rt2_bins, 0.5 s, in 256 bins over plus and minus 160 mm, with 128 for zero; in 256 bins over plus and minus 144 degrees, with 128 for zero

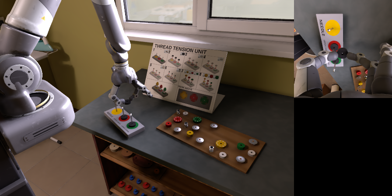R 466 79 861, 0 0 -100, 98 -18 1, 23, tips 0 -26 158, 30 111 167, 0 21 160, -30 110 168. Camera -31 -678 1406, 54 66 -51, 74 -67 -9

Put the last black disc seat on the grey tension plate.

0 109 177 131 128 128 130 241 128 128 128 128 128 128 128 128 128 128 128 128
